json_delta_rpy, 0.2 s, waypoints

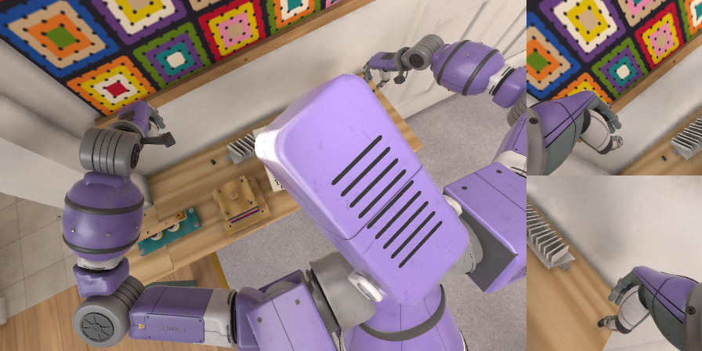R 576 -360 85, 0 1 -100, 95 30 0, 28, tips 15 26 124, 23 68 126, 6 68 125, -10 40 66. L 528 297 400, 17 0 -98, -98 9 -17, 11, tips 14 -34 124, 23 -60 125, 7 -60 125, -10 -40 66. Base. Camera 108 123 926, 37 0 -93, -40 -90 -16

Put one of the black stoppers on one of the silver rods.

{"right": {"position": {"x": 3.6, "y": -13.7, "z": -28.0}, "rotation": {"roll": -0.5, "pitch": -0.2, "yaw": -2.0}, "thumb": {"thumb_x": 0.1, "thumb_y": -0.2, "thumb_z": 0.0}, "index": {"index_x": 0.0, "index_y": -0.1, "index_z": 0.0}, "middle": {"middle_x": 0.0, "middle_y": 0.4, "middle_z": 0.1}, "ring": {"ring_x": 0.0, "ring_y": 0.0, "ring_z": 0.1}}, "left": {"position": {"x": 0.1, "y": 0.2, "z": -0.2}, "thumb": {"thumb_x": 0.1, "thumb_y": 0.1, "thumb_z": 0.0}, "index": {"index_x": 0.0, "index_y": 0.1, "index_z": 0.0}, "middle": {"middle_x": -0.1, "middle_y": 0.8, "middle_z": -0.1}, "ring": {"ring_x": -0.1, "ring_y": -0.7, "ring_z": -0.7}}, "base": {"forward": 0.0, "left": -0.1, "turn_left": 0.0}}
